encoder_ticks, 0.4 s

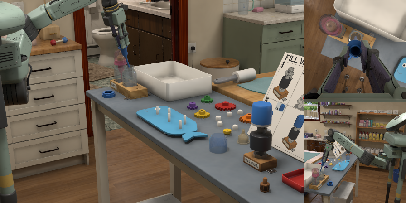R joints -57 112 68 87 -99 -99 136, 786 89 229, 31 4 -95, 14 -99 0, 24. Torso joints 611. Base. Camera -526 -1540 642, 64 71 -31, 73 -68 -3
1398,3320,2816,3039,923,924,3601,24,611,0,0,2048

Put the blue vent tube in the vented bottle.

1539,3293,2903,2806,897,821,3704,19,611,0,0,2048
